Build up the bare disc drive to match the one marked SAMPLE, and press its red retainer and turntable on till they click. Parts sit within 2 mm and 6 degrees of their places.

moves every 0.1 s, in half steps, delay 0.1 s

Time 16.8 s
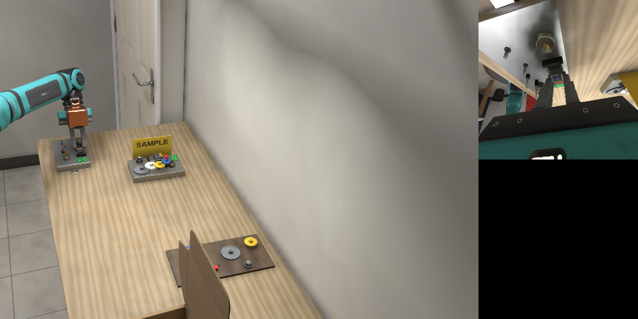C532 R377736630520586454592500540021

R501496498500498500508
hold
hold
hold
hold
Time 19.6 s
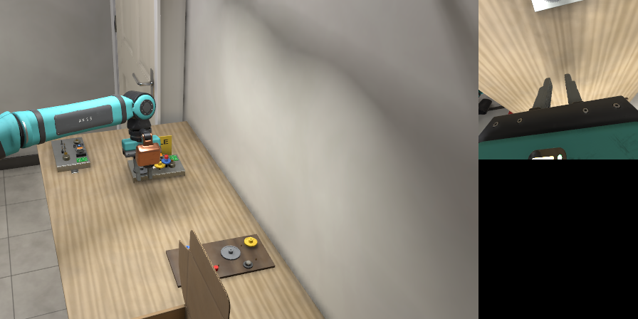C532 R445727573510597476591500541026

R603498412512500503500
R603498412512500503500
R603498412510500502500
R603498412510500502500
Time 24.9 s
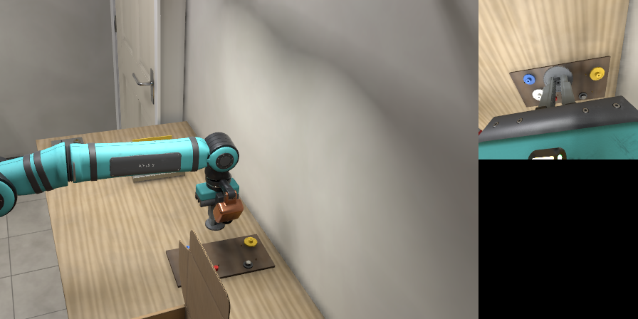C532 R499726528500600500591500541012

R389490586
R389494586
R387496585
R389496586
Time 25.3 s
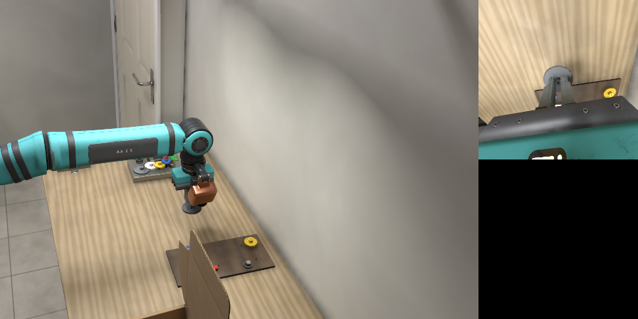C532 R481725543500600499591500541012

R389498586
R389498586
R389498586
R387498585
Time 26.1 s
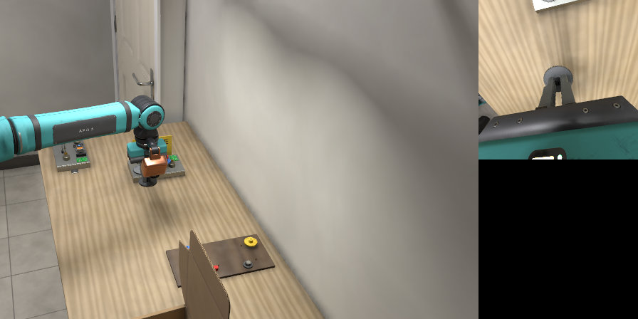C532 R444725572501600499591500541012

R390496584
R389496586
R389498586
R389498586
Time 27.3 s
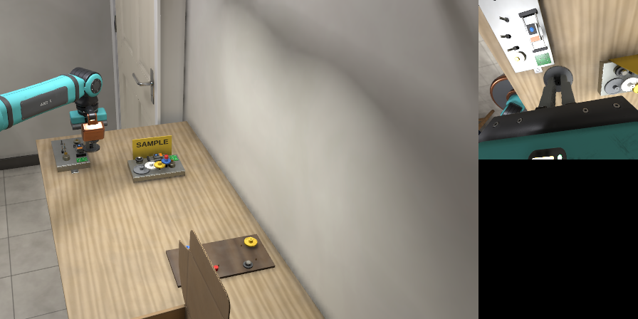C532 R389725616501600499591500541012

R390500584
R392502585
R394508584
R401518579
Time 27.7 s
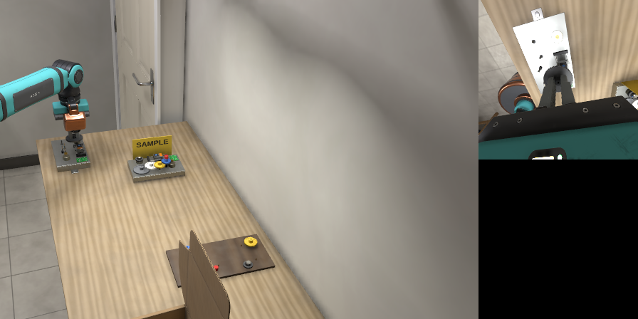C532 R371725630501600499591500541012

R413528568
R440534546
R467534525
R488526508
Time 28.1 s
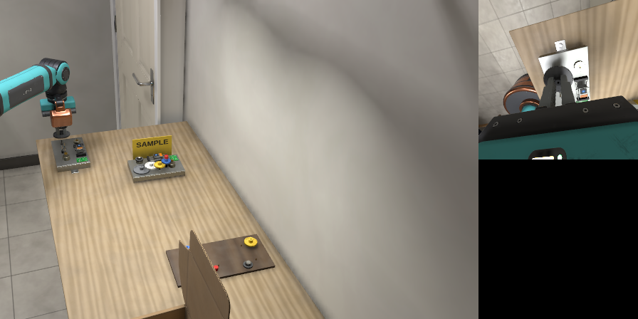C532 R358730641501600499591500541012

R496518500
hold
hold
hold
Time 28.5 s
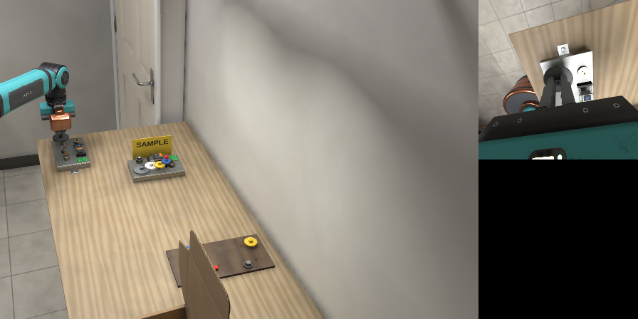C532 R357734641500600500591500541012

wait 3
R502496495
hold
R502496495
hold
hold
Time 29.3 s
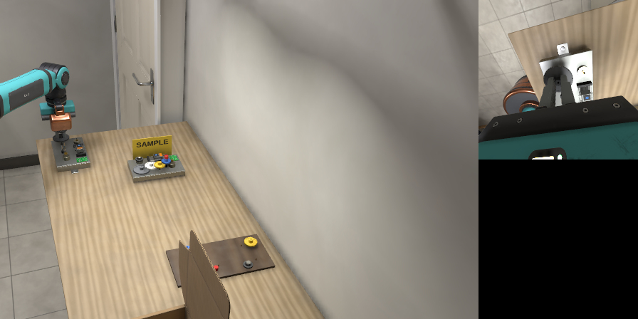C532 R357734641500600500591500541012

R502498496
R501502498
R501506498
R499508497
R499508497
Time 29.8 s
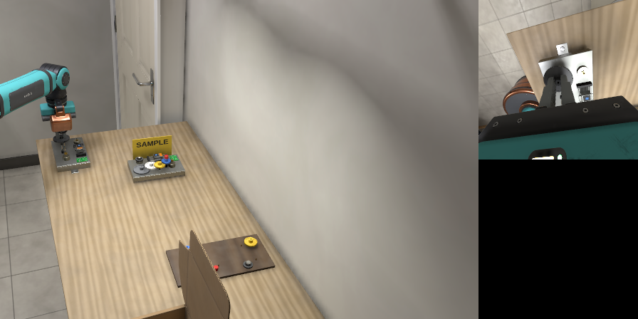C532 R357735641500600500591500541012

R500508496
R500508496
R500508496
R501510498
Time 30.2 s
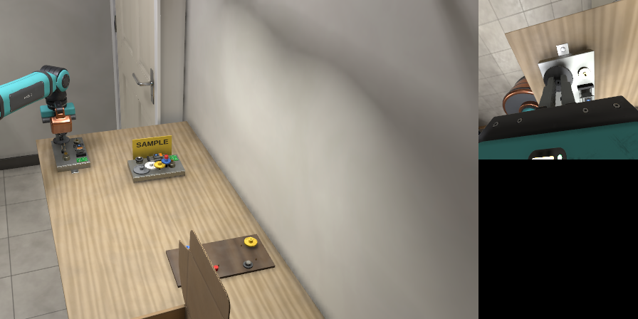C532 R357737641500600500591500541012

R501510498
R501510498
R501508498
R501506498
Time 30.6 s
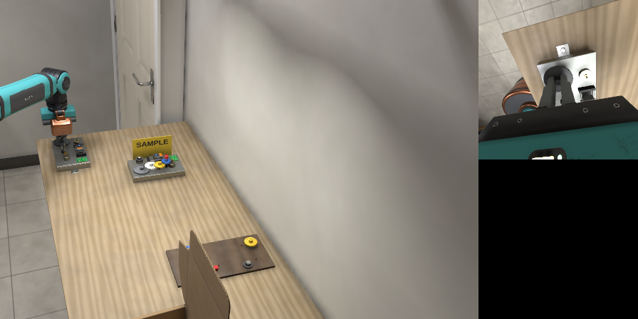C532 R357739641500600500591500541012

hold
hold
hold
R500498496500500500510
R500496496500500500508
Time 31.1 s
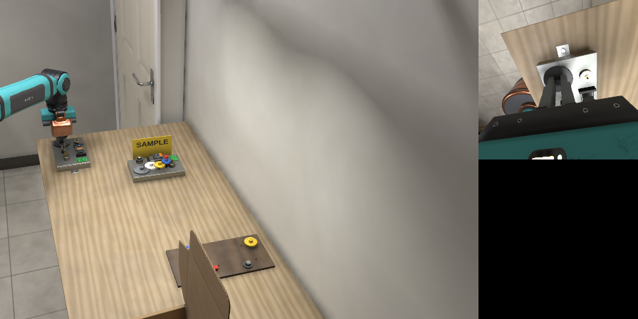C532 R357739641500600500591500541012

hold
R501496498
hold
hold
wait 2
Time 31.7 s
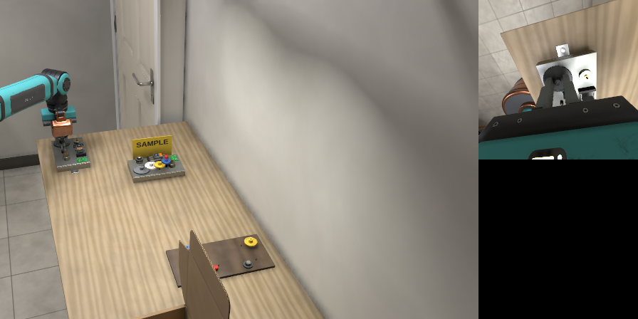C532 R357739641500600499591500541020

R499478497
R502458495
R517438477
R538432455
R563442432
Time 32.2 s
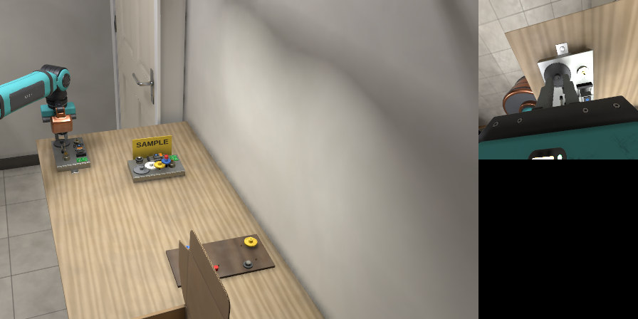C532 R358734640500600499591500541020

R581460413
R592478403500498500500
R594488398500498500507
R597494397
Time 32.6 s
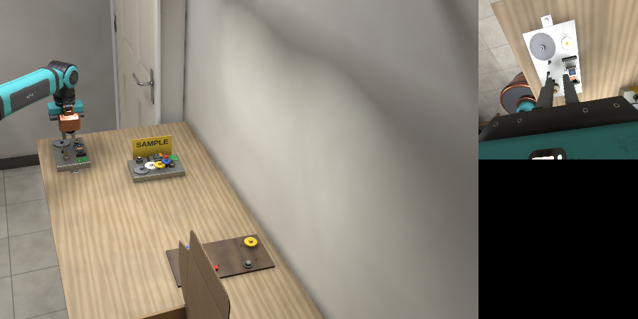C532 R370727628500600500591501541020

R596496396501498498500
R596496397
R597498395
R597498395498498499500
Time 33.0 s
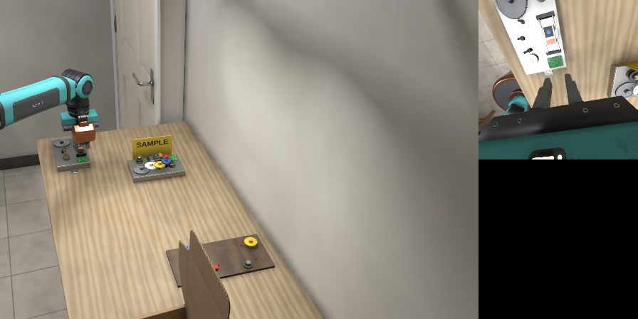C532 R386726611499600501591500542027

R597498395
R598498396498498499500
R596498395
R597498395
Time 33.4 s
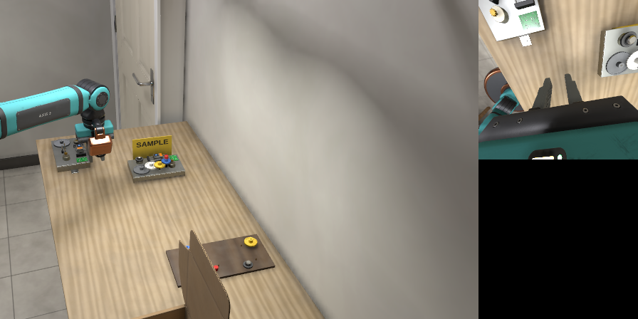C532 R403726594499600500590501543027

R597498396499498497500
R597498396
R596498398
R597498398500498500500
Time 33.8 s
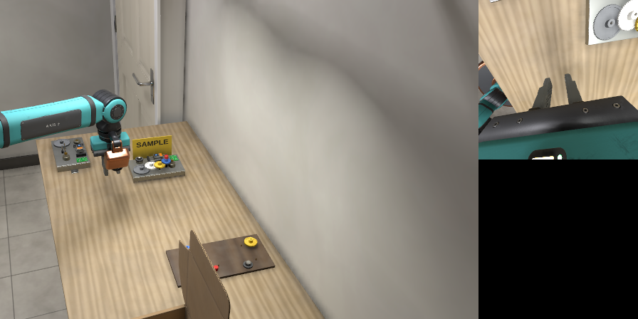C532 R419726577500600500590500544027

R597498398
R598498397498498499500
R597498396
R597498397499498497500
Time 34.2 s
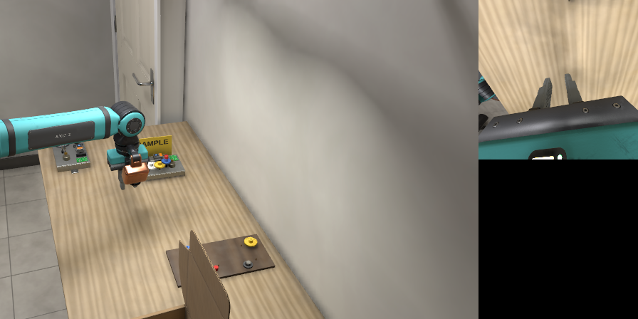C532 R435726560499600501589501545027

R597498397
R597498397498498499500
R598498397498498499500
R598498398
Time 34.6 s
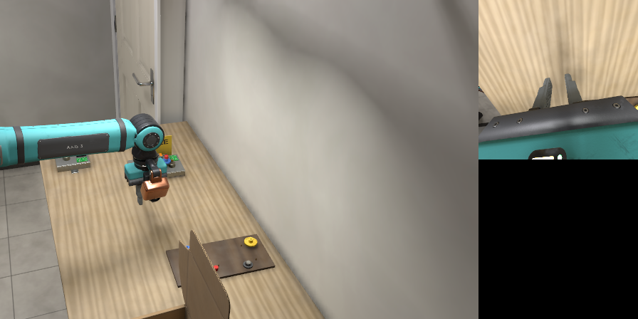C532 R452726543499600501589500546027

R597498397498498499500
R597498397498498499500
R596500399498498499500
R597504400
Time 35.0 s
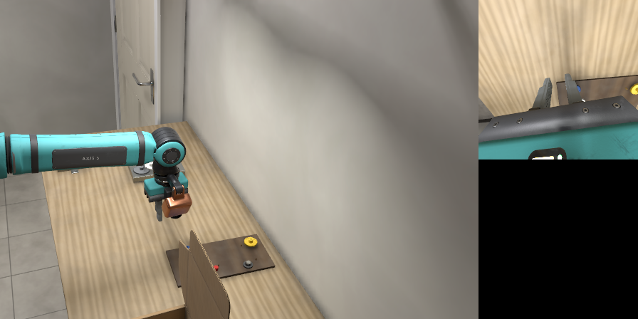C532 R468726526499600501588501547027

R595510399498498499500
R590518405
R577526417
R552532442
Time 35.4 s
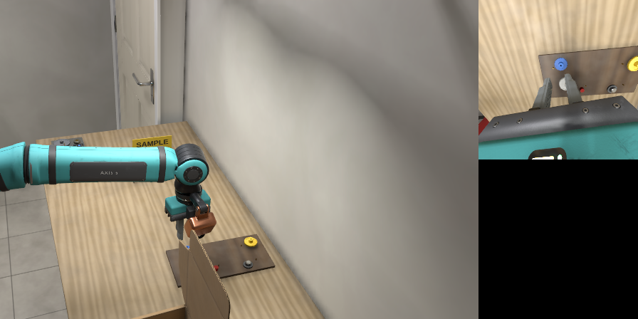C532 R484728509499600500588501548027

R529534468
R511528488
R502520496
hold
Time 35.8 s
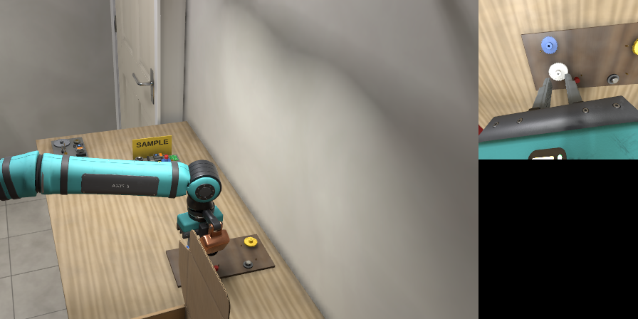C532 R491734502499600500588501548027

hold
R497498501
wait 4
R494498503
hold
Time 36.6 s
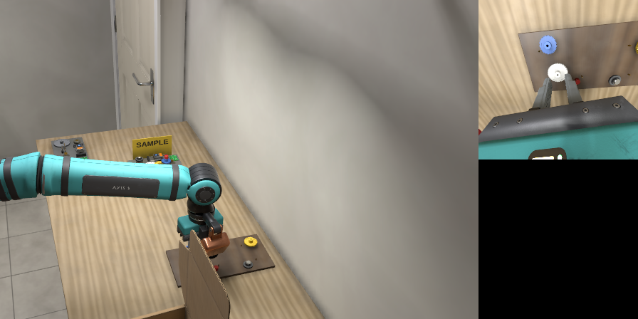C532 R492735502499600500588501548027

hold
hold
hold
R497496501501486498500
R497496501501472498500
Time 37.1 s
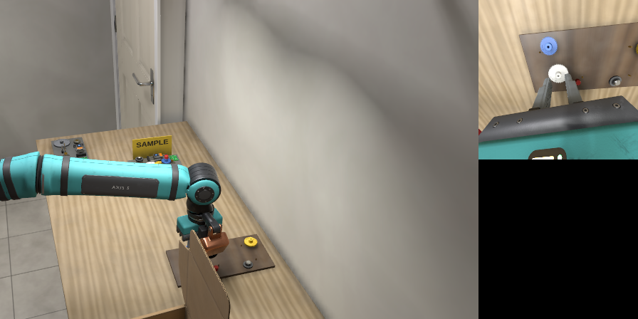C532 R491735502499600500588501548027

R497496501500460500500
R497498501500458500500
R497498500500458500500
R497498500500458500500
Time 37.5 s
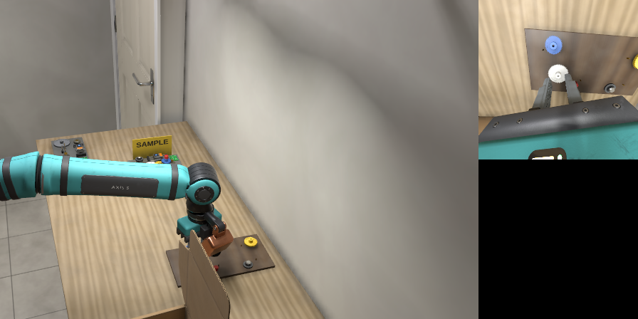C532 R491735502500600500577500564027

R497496500500458500500
R497496500500456500500
R497496500500456500500
R497496500502458499500
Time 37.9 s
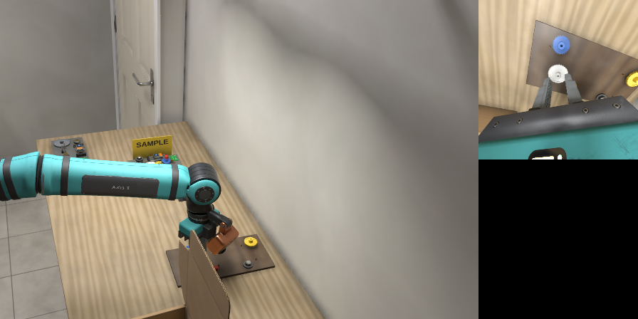C532 R491735502499600500559500581027

R497498499502458499500
R497498499500458500500
R498498501499458498500
R498496501499460498500
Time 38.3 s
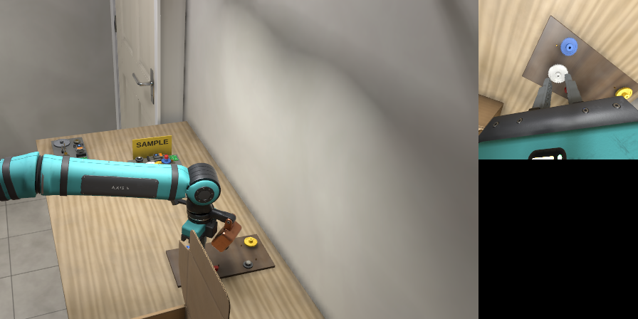C532 R491735502499600500537500593027

R498496501500472500500
hold
hold
hold
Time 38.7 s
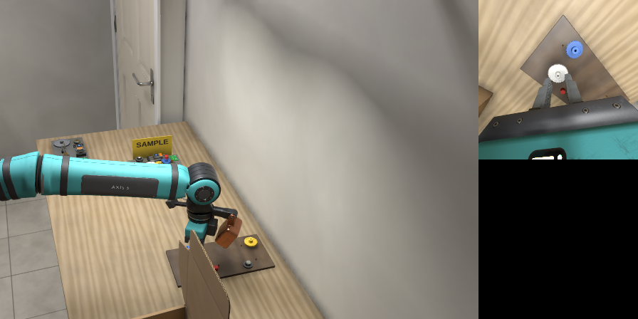C532 R491735502500600500520500598027

hold
R496508501
R496520501
R496528501
R498528500
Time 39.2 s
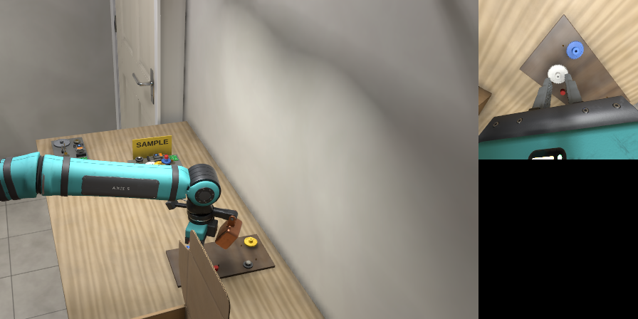C532 R491737502499600500519500598027

R498522500
R498516498
R498508498
hold
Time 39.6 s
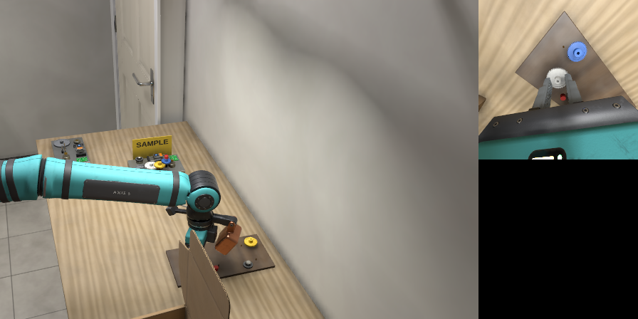C532 R491741502499600500519500598027

R498500500
R498498500500500498474
hold
hold
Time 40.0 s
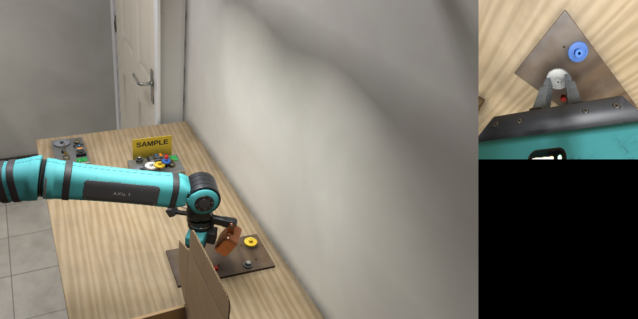C532 R491742502499600500519500598015

R496498501
hold
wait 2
R498478500
R495454503
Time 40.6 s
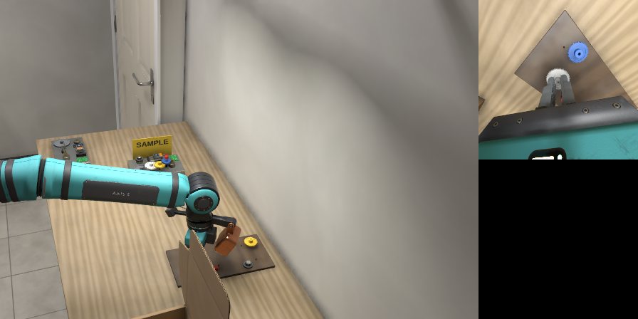C532 R491742502500600500519500598012

R483424516
R467406531
R443410554
R423424574
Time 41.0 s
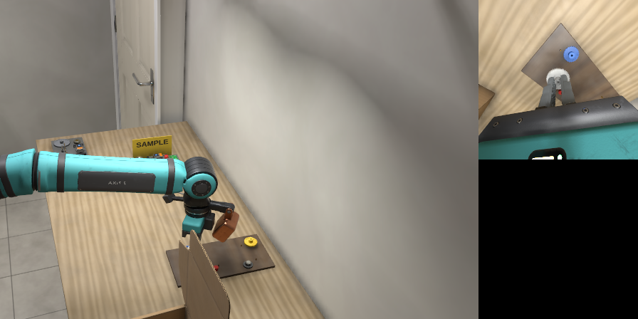C532 R488730505500600500519500598012

R408448590
R401468599
R398482602
R396492602
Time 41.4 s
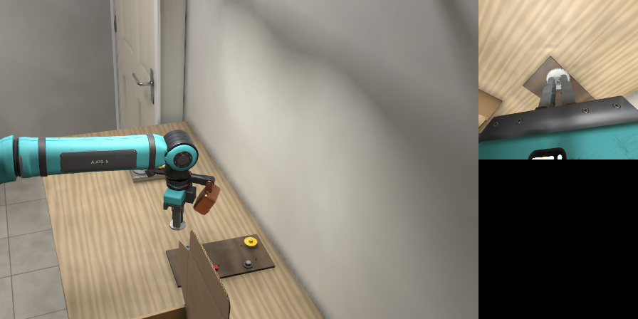C532 R474722520500600499519501598012

R396496602
R396498602
R396498602
R396498602
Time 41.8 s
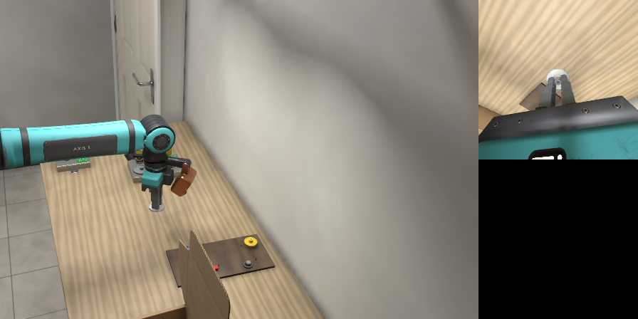C532 R457722537501600499519501598012

R396498602
R396498604
R398498604
R398498602
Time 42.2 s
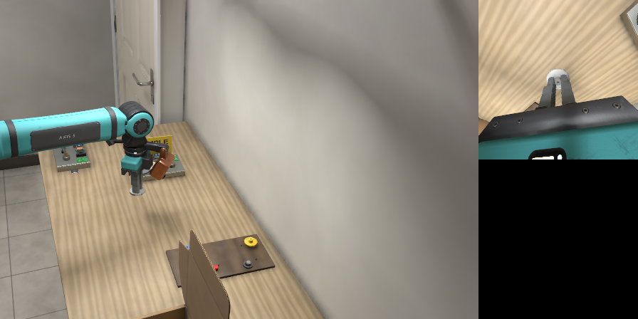C532 R440722555501600499519501598012

R398498602502500502500
R396498602
R396498604
R398498604
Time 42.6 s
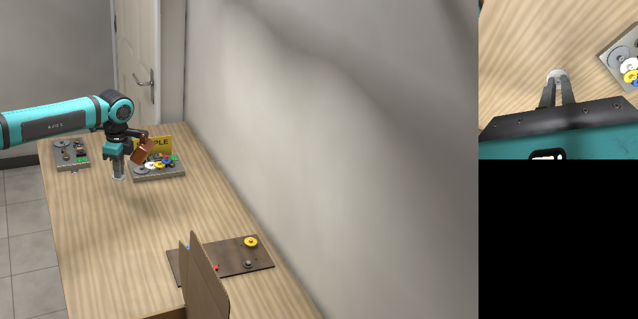C532 R423722572501600500519500598012

R398498604
R398498602
R398498602
R398498602
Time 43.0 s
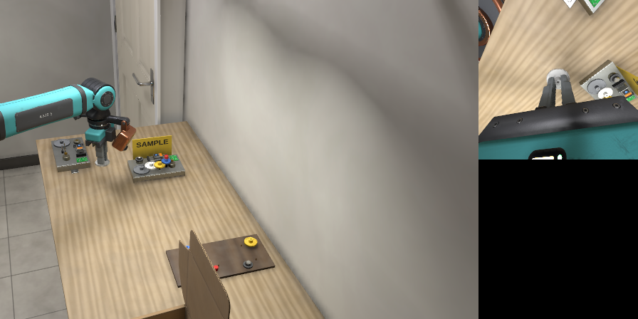C532 R406721589501600500519500598012

R398500602
R398500604
R398500604
R398500602
